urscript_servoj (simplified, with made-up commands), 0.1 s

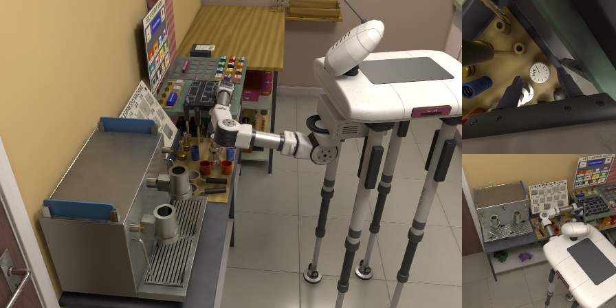R joints 2 101 89 100 92 82 -61, 594 -444 92, 20 -16 -97, -67 -74 -1, 63. Torso joints 480. Base. Camera 779 1365 1211, -12 -81 -57, -99 14 0
servoj([0.0371, 1.7573, 1.5558, 1.7452, 1.6143, 1.4340, -1.0673])
rq_move(108)
set_torso([0.480])
set_base([0.000, 0.000, 0.0000])

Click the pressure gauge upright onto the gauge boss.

servoj([0.0261, 1.7257, 1.5819, 1.7595, 1.6470, 1.3941, -1.0311])
